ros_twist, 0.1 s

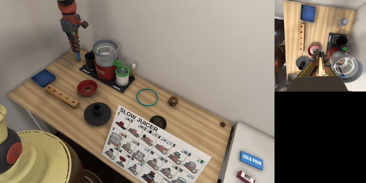R 629 177 278, -1 -1 -100, 100 2 -1, 6. Base. Camera 8 -369 904, 61 17 -78, 37 -92 9

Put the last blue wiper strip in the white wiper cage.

twist: {linear: {x: 0.059, y: -0.016, z: 0.053}, angular: {x: 0.00, y: -0.03, z: 0.69}}
gripper: {position: 0.000}
cmd_vel: {linear: {x: 0.000, y: 0.000}, angular: {z: 0.00}}
